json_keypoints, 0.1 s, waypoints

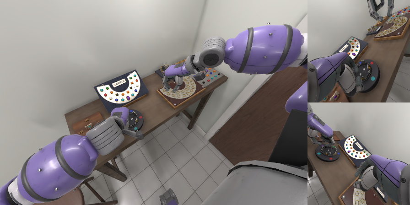R 420 -318 126, 0 0 -100, 90 43 0, 15, tips 15 32 125, 24 62 126, 6 62 125, -10 40 66. L 419 -83 43, 11 -7 -99, -88 46 -13, 4, tips 17 -33 106, 18 -61 108, 6 -43 73, -10 -41 65. Base. Head -34 52. Camera 149 -42 507, 51 -34 -79, -56 -83 0
{"right": {"points": [419.7, -317.7, 246.5, 404.3, -325.5, 126.5, 435.7, -310.5, 126.5], "thumb": [15.2, 32.0, 124.6], "index": [23.8, 61.7, 125.8], "middle": [6.2, 61.9, 125.3], "ring": [-9.8, 40.3, 65.9]}, "left": {"points": [406.2, -74.8, 161.9, 408.5, -77.5, 41.4, 429.6, -88.4, 44.4], "thumb": [17.3, -33.2, 105.8], "index": [18.0, -61.2, 107.9], "middle": [6.3, -43.1, 73.1], "ring": [-9.8, -40.6, 65.3]}, "base": [0.0, 0.0, 0.000], "head": [-0.590, 0.903]}

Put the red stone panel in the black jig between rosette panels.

{"right": {"points": [420.5, -242.8, 238.9, 405.1, -250.6, 118.9, 436.4, -235.5, 118.9], "thumb": [14.6, 32.2, 124.9], "index": [23.8, 61.9, 125.9], "middle": [6.2, 62.1, 125.3], "ring": [-9.8, 40.3, 66.0]}, "left": {"points": [407.3, -32.6, 241.3, 409.6, -35.1, 120.8, 430.6, -46.0, 123.7], "thumb": [17.3, -32.3, 106.6], "index": [18.1, -60.4, 107.7], "middle": [6.6, -43.3, 73.9], "ring": [-9.9, -40.9, 65.0]}, "base": [0.5, -0.3, 0.000], "head": [-0.583, 0.895]}
